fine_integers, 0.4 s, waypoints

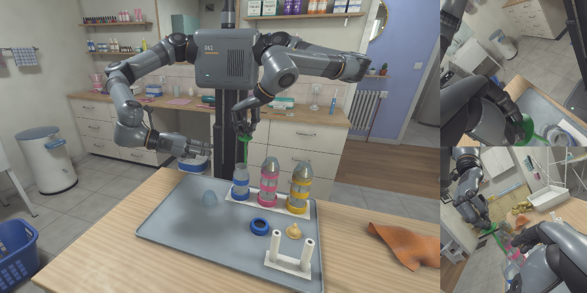R 461 -26 246, -78 45 -43, 50 87 0, 91, tips 16 -7 124, 28 100 125, 6 100 125, -13 40 66. L 423 131 293, 0 1 -100, 36 93 1, 6, tips 17 -33 124, 24 -55 124, 6 -56 125, -14 -42 57. Camera 1073 185 550, -88 -19 -44, -21 98 0
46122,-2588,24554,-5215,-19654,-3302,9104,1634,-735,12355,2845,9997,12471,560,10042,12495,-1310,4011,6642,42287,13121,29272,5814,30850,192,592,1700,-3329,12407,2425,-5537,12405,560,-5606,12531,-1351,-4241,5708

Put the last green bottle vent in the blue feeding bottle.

46121,-2537,24553,-5228,-19661,-3295,9084,1635,-722,12382,2852,9960,12473,560,10040,12500,-1331,4020,6595,40925,12131,29138,6675,30758,77,0,1712,-4238,12172,2425,-5207,12316,560,-5025,12266,-1335,-4228,5747
